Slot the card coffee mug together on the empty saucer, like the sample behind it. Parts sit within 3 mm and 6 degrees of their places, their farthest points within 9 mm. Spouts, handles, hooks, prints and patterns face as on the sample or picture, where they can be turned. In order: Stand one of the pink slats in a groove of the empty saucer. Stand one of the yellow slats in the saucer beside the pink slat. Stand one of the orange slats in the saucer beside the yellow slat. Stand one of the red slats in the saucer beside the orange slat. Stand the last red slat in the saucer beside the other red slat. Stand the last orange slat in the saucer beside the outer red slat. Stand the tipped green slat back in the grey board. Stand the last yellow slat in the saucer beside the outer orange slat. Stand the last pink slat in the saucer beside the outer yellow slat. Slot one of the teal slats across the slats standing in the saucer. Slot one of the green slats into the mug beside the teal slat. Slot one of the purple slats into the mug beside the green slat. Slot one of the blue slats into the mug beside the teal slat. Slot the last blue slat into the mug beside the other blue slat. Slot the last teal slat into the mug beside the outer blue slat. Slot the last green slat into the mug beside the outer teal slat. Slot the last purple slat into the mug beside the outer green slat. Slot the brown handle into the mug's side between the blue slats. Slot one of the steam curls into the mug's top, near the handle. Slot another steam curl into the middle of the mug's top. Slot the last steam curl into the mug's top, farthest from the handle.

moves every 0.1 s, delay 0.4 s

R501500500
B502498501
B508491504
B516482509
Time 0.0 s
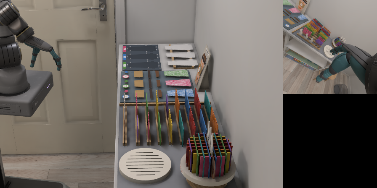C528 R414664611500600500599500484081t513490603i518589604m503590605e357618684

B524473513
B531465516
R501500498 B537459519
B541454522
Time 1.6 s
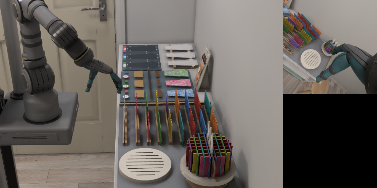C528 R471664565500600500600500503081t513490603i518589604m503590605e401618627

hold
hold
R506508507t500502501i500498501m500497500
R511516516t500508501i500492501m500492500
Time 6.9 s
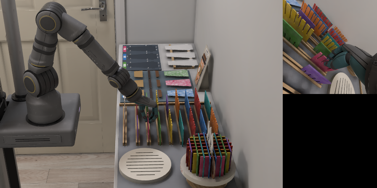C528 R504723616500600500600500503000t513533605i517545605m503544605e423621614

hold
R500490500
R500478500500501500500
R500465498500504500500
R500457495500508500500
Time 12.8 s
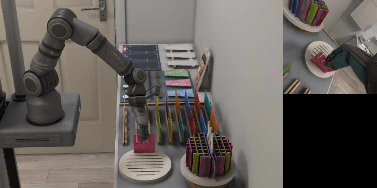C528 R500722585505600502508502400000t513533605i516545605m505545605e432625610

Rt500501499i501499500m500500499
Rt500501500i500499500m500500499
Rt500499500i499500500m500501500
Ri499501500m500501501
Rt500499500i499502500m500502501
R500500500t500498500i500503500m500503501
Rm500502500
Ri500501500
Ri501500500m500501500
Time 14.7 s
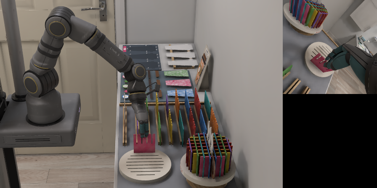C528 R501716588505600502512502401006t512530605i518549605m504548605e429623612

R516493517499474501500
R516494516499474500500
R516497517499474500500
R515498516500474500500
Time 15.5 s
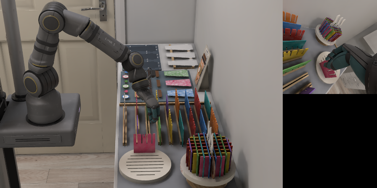C528 R509710598503600502556500417006t512530605i518549605m504548605e424621615

R516506516500474501500
R516507516500474501500e508505487
R515507516499474500500e509506485
R515507516499474500500
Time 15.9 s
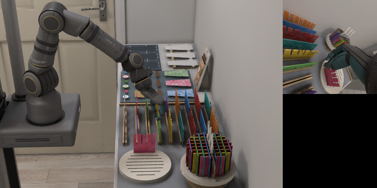C528 R513711603502600502577499436006t512530605i518549605m504548605e425621614

R515506517499474500500
R515506517500475500500
R515506516500476500500
R514506515500477500500
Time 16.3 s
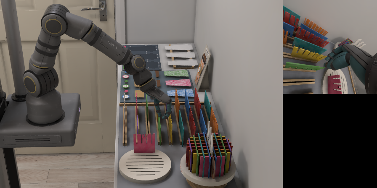C528 R518713608501600501592500460006t512530605i518549605m504548605e428623610

R512505512499481500500
R509503509500485500500
hold
hold
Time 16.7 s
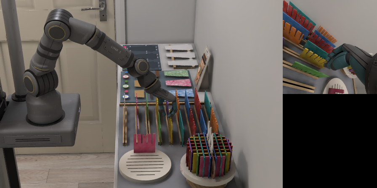C528 R523715613500600501599500486006t512530605i518549605m504548605e432626604

hold
hold
hold
R500508500t500498499i500502500m500503500
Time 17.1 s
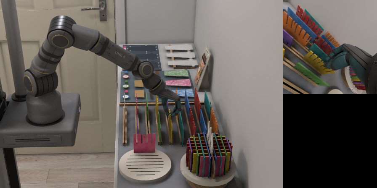C528 R525716616500600500600500502006t512530605i518549605m504548605e434629599

R500515500t500497499i500503500
R500520500
R500520500
R499514500
R499508500
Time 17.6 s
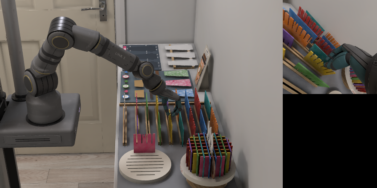C528 R525717616500600500600500502008t512529605i518550605m504550605e434629599

hold
hold
hold
Rt501505501i500493500m500494500
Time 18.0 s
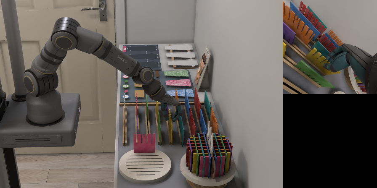C528 R525723616500600500600500502012t512527604i518552605m504551605e437630601

Rt501508500m500492498
Ri500493499
hold
Rt500504499i500497499
Rt501507498i499496498m500496498
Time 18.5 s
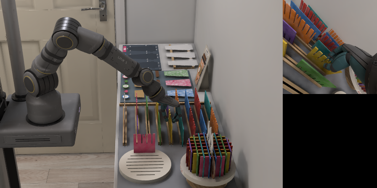C528 R525723616500600500600500502004t513530605i518547605m504547605e437630601

Rt501509497i499495498m500495498
Rt501511497i499494498
Rt501512496i499494498m500494498
Rt501514495i500493497
hold
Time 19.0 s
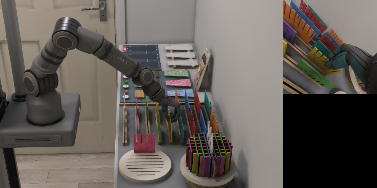C528 R525723616500600500600500502000t513533605i517544605m503544604e437630601

hold
R500490500
R500479500
R500462500
R500450499500501500500
R497444495500505500500e473487501
R494447490500511500500e473485510
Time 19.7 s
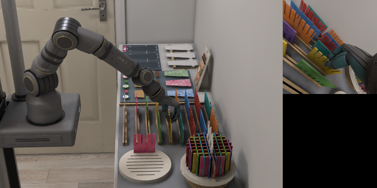C528 R525721616500600500600500502000t513533605i518544604m503544605e436630600

R490460485500518500500e476485519
R488475482500522500500
R486487481500525500500
R486492480500526500500
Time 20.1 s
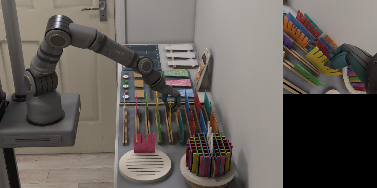C528 R525705615500600500600500498000t513533605i518544604m503544605e428626600

R486493479500526500500
R486493479500526501500
R486494479500526501500
R486494479499526500500
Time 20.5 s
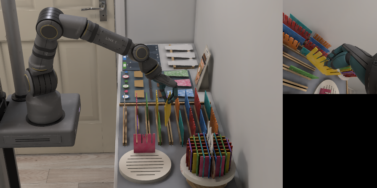C528 R521699610500600500597500477000t513533605i518544604m503544605e422622608

R486494479499526500500
R486495478499527500500
R486496479500527500500
R486497479500526500500
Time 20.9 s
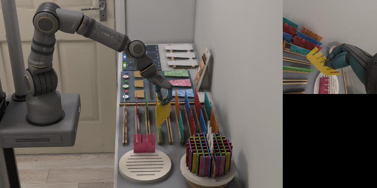C528 R517697604500600501587500450000t513533605i518544604m503544605e420620613

R486498479500526500500
R486498479500526500500
R486499478500526500500
R486500479500526501500
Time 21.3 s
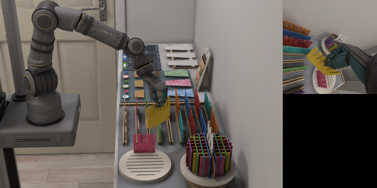C528 R512696597500600500569500427000t513533605i518544604m503544605e419620615

R486501479500526501500
R486501479500526501500
R487501480499525500500
R487501481499524500500
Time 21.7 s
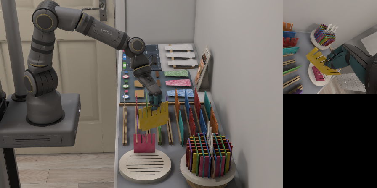C528 R508695591501600500546500411000t513533605i518544604m503544605e420620614

R490501484499520500500
R492501488500515500500
R495501493
R498500496500504500500
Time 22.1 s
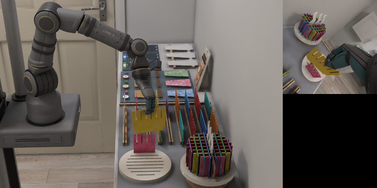C528 R503695584500600500520500402000t513533605i518544604m503543604e422621612

hold
hold
hold
R500502499502498501500e500500495
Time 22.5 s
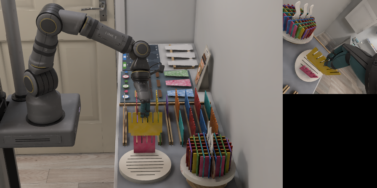C528 R501696581500600500504500400000t513533605i518544604m503543604e423621611

R500507498504497501500
R500518498505496501500
R501529498505496501500
R501540499
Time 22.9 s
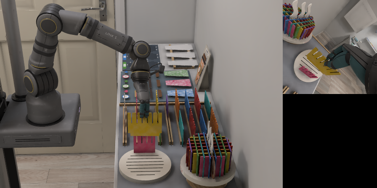C528 R501696580500600501504501400000t513533605i518544604m503543604e424622611

R500546499
R500544500
R500536500
R500523500
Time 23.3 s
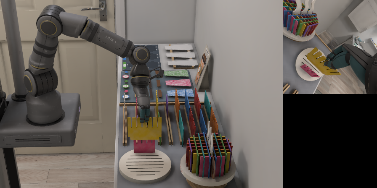C528 R501705580499600505508505400000t513533605i518544604m503543604e425623607

R500512500
hold
hold
hold
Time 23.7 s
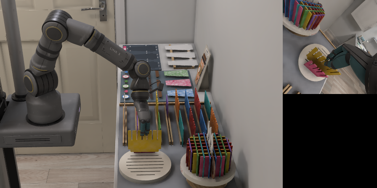C528 R501716580499600506508506400000t513533605i518544604m503543604e430625604

hold
R500500500500499500500
R500501500
R500504500
R501507500
R501509500
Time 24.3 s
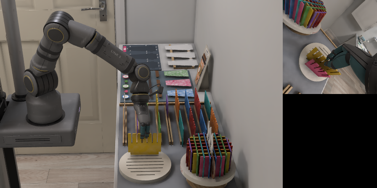C528 R501717580499600506508506401000t513533605i518544604m503543604e431626604

R501510500
R500509500
R500509500t499502499i499499500m501501499
R500508500t499503499
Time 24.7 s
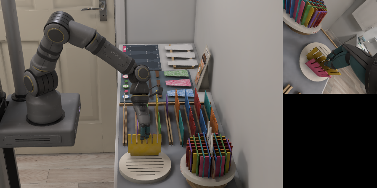C528 R501719580499600506509506401000t513533605i518544604m503543604e431626603

Rt500505498i499498499m502501498
Rt500507497i499496498
Rt501508497i500495498m500499499
Rt501509496i500493497m499497500
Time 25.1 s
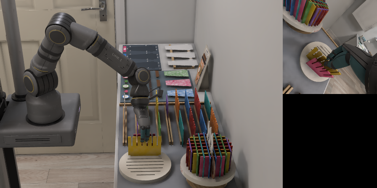C528 R501721580499600505509506401000t512533605i517545605m504545604e432627602

hold
Rt500501500i500499499m500499500
Rt500501500i500500501
Rt500500501i500501500m500501499
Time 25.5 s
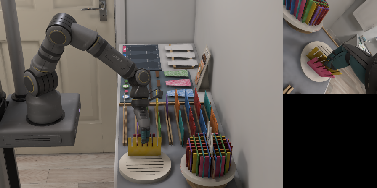C528 R501721580499600505509506401000t513534604i517545605m504545603e433627602

R500500500t500501500m500502500
R500498500t500501500
R500491500t500501499
R500485500e493497501
R500483499498502500500m500498500
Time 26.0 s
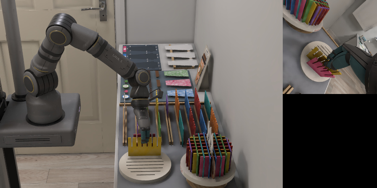C528 R501721580499600506509506401001t512532605i517546605m504546603e433627602

R499486500497504499500
R498490499495505499500
R499494500495504499500t500499500i500501500m500501500
R499497500t500498501i500502501m500502501
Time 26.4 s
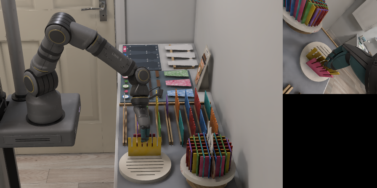C528 R501718580499600505508505400001t513533604i517546605m504546604e431626603

R500499500498502500500m500503502
Rt500498500
Rt500499500m499502501
hold
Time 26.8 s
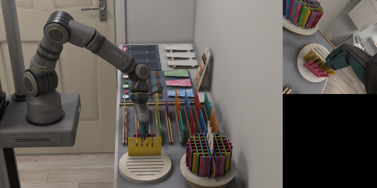C528 R500716580500600500504500400002t512532604i517547605m504546604e431626604

hold
Rt500502500i500497500m500497500
Rt500505500i500494500m500495500
Rm500495500
Rt500505500i500495499m500495499
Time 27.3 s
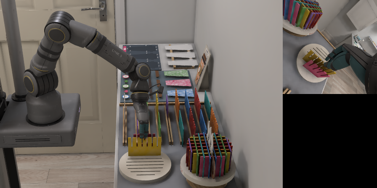C528 R500716580500600500503500400005t512530604i517548605m503549605e431626604

Rt501501499m500499499
R500503500t501501499i500497499m500499499
R500506500t501502499
R500507502
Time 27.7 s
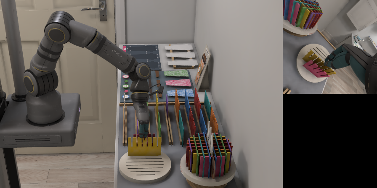C528 R500716580500600500503500400000t512534605i518543606m503543605e431626604

R500506504t500502500m500500501
hold
hold
hold
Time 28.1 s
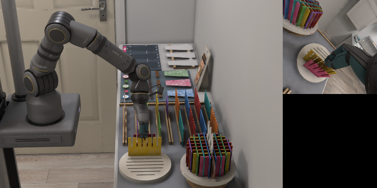C528 R500717580500600500503500400000t513534604i518543605m503542604e432626604

hold
R501492501
R503482502501498500500t501500500i500501500m500502500
R512478506500492500500t500496500i500505500m500506500
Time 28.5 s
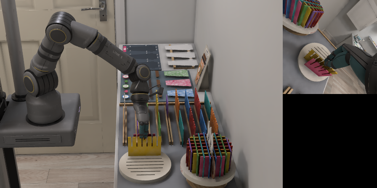C528 R500717581500600499503499400000t512534605i518542605m503542605e432626604

R522480511500485500500t500493500i500508500m500509500
R532486516500479500500i500508500
R536491519500476500500
R538494520500475500500
R539496520500474500500
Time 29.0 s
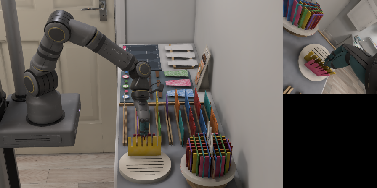C528 R503712583500600500509500400003t512531605i518546605m503547605e430625606

R539498520500474500500e513510491
R539499520500474500500
R538500520501475499500
R538501520501475499500
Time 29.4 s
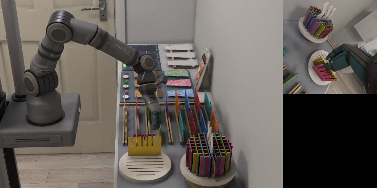C528 R513710588499600500532500405012t512527605i518552606m503552605e433627605

R538503520500475499500
R539504520500474500500
R539506520500474500500
R539506520500474499500
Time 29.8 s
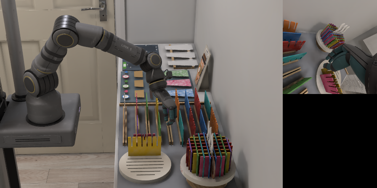C528 R525709594499600500557500418012t512527605i518552606m503552605e438630602

R538506520500474499500
R538506520500474499500e522526489
R538506520500475500500
R538507520501475500500
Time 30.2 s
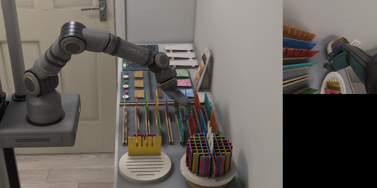C528 R537711601499600500577500436012t512527605i518552606m503552605e445636600

R538507520501475499500
R538506520501474499500
R537506519500475499500
R535506518500477499500
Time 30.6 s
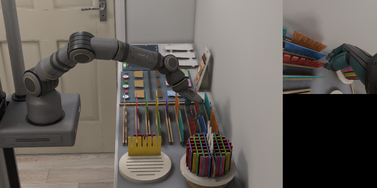C528 R549713607499600499592500460012t512527605i518552606m503552605e452645597

R529505514500481499500
R521504510500486500500
R512503506500491500500
hold
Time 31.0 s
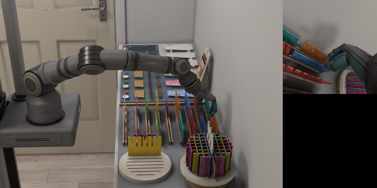C528 R562715615499600500599500490012t512527605i518552606m503552605e460657598

R502500501
hold
hold
hold
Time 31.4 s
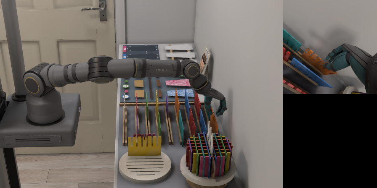C528 R567716617499600500600501502012t512527605i518552606m503552605e464664601

R500507500
R500514500
R499520500
R499520500
R499514500
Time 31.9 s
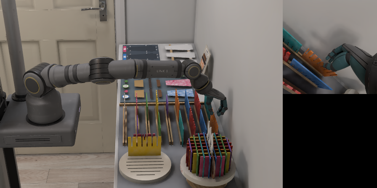C528 R568716617500600500600500503012t512527605i518552606m503552605e464664601

hold
hold
hold
hold
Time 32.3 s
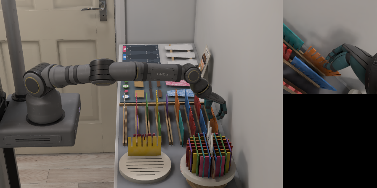C528 R568722618499600500600501503012t512527605i518552606m503552605e465666601

hold
hold
hold
hold
hold
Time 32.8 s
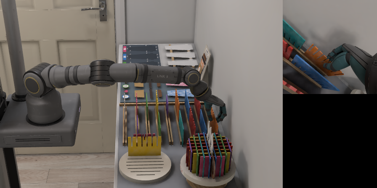C528 R567723618500600500600500503012t512527605i518552606m503552605e465666601

Rt501508500i500492499m500492499
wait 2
Rt500503499
Rt500505498i499496499m501497498
Rt501506497i499495498m501496497
Rt501507496i499494497m501495496
Rt501509495m500495496
Rt501512495i500495497m500495497
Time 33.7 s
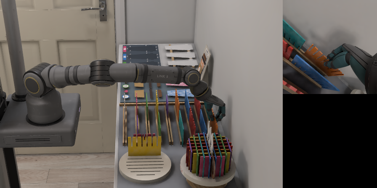C528 R567723618500600500600500503000t513532605i517545605m504545604e465666601

Rt501514495
hold
hold
R499489500
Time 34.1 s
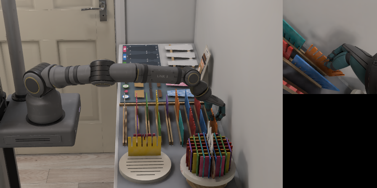C528 R567723618500600500600500503000t513532603i517543604m504543603e465666601

R500477500
R500460500
R499446500500501500500e495486504
R495437497500504500500
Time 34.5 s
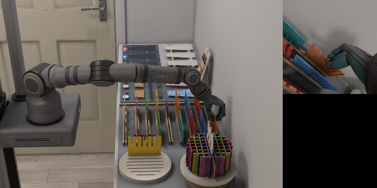C528 R567722618499600500600501503000t513533604i517544604m504544603e465666601

R488435493500508500500
R479450486500514500500
R470469482500520500500
R463486478500524500500
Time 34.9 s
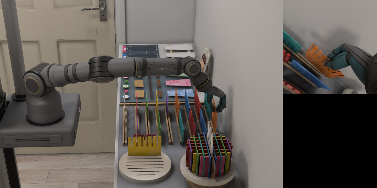C528 R567706617500600500600500501000t513534604i518545604m504544603e464662602

R460495475500526500500
R459499474500527500500
R460501474500527501500
R460501475500527501500e472472501
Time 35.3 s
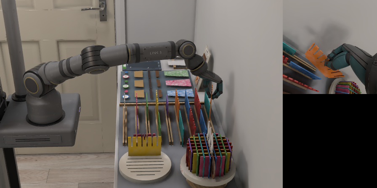C528 R560696613500600500599500484000t513534604i518545604m504544603e456650599

R460500475500527501500
R460500475500527500500
R460500475500527500500
R460500475500527500500
